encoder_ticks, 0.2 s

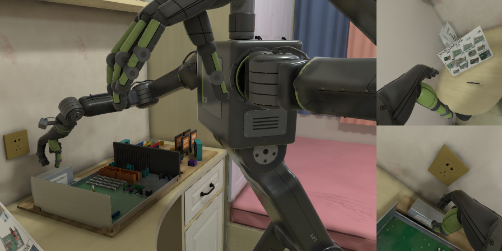R joints 52 51 -60 90 32 -79 76, 562 -362 125, -1 1 -100, 77 -63 -1, 40, tips 15 22 124, 23 76 125, 6 77 125, -10 40 65, -22 39 59. L joints 89 104 -41 120 104 -95 21, 284 429 474, 0 -2 -100, -100 0 0, 96, tips 15 12 123, 21 -106 124, 4 -106 125, -13 -107 122, -28 -104 102. Torso joints 459. Base. Camera 356 795 531, -23 -94 -25, -97 24 -1
2643,2623,1368,3067,2412,1151,2914,40,15,22,124,23,76,125,6,77,125,-10,40,65,-22,39,59,3059,3232,1584,3415,3232,962,2290,96,15,12,123,21,-106,124,4,-106,125,-13,-107,122,-28,-104,102,459,0,0,2048

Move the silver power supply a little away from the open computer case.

2634,2619,1367,3048,2400,1171,2919,52,15,13,124,23,80,125,6,80,125,-10,40,65,-21,39,59,3059,3232,1584,3415,3232,962,2290,96,15,12,123,21,-106,124,4,-106,125,-13,-107,122,-28,-104,102,459,0,0,2048
